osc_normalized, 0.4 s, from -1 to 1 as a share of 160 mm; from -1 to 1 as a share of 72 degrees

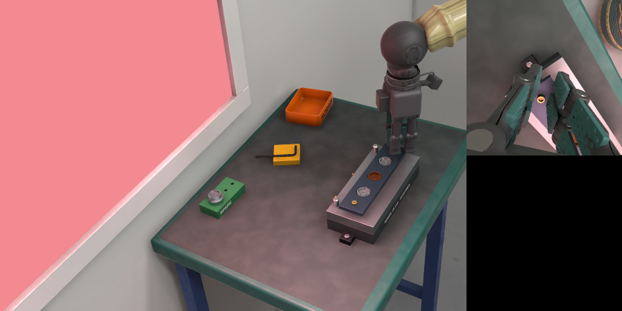R 709 -102 887, 0 0 -100, -76 66 0, 19. Camera 120 808 1746, 61 -48 -62, -69 -71 -13

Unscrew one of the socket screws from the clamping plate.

[-0.028, 0.068, -0.002, 0.001, 0.000, -0.643, 0.67]
